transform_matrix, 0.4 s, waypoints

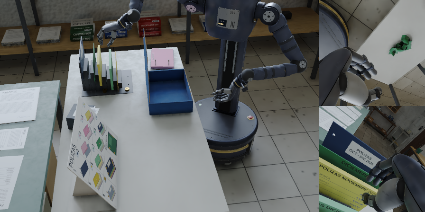R 557 -558 1036, 19 -28 -94, 45 -83 34, 23, tips 15 28 124, 21 66 126, 4 66 125, -13 66 122, -28 68 109. L 389 42 737, 33 -92 -21, 7 -20 98, 24, tips 15 -28 124, 21 -66 125, 4 -66 125, -12 -67 122, -28 -69 109. Base. Camera 2092 494 2046, -71 -34 -62, -42 91 -2
right matrix: 0.874 0.447 0.189 0.557 0.485 -0.827 -0.285 -0.558 0.029 0.341 -0.940 1.036; gripper: 0.023; thumb: 0.015 0.028 0.124; index: 0.021 0.066 0.126; middle: 0.004 0.066 0.125; ring: -0.013 0.066 0.122; little: -0.028 0.068 0.109
left matrix: 0.942 0.069 0.330 0.389 0.337 -0.199 -0.920 0.042 0.002 0.978 -0.210 0.737; gripper: 0.024; thumb: 0.015 -0.028 0.124; index: 0.021 -0.066 0.125; middle: 0.004 -0.066 0.125; ring: -0.012 -0.067 0.122; little: -0.028 -0.069 0.109
base: 0.000 0.000 0.000

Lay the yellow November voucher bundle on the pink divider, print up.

right matrix: 0.857 0.458 0.235 0.599 0.515 -0.763 -0.389 -0.570 0.001 0.455 -0.891 1.021
left matrix: 0.942 0.068 0.329 0.389 0.336 -0.198 -0.921 0.042 0.002 0.978 -0.210 0.737; thumb: 0.015 -0.027 0.124
